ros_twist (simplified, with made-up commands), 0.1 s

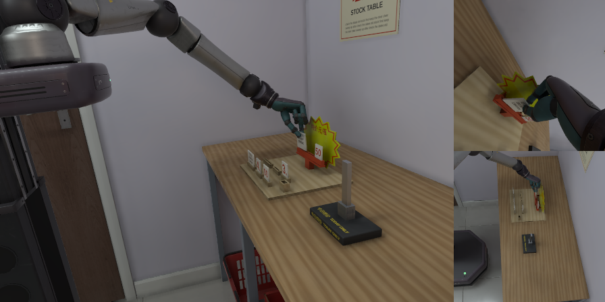R 704 222 881, 11 -52 -85, 99 -2 15, 0, tips 15 37 125, 17 51 125, 7 45 63, -10 41 57, -22 42 51. Camera 277 -696 1141, 17 94 -29, 97 -21 -10

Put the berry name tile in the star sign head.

twist: {linear: {x: 0.000, y: 0.000, z: 0.000}, angular: {x: 0.00, y: 0.00, z: 0.00}}
gripper: {position: 0.000}
thumb: {thumb_x: 0.000, thumb_y: 0.000, thumb_z: 0.000}
index: {index_x: 0.000, index_y: 0.000, index_z: 0.000}
middle: {middle_x: 0.000, middle_y: 0.000, middle_z: 0.000}
ring: {ring_x: 0.000, ring_y: 0.000, ring_z: 0.000}
little: {little_x: 0.000, little_y: 0.000, little_z: 0.000}
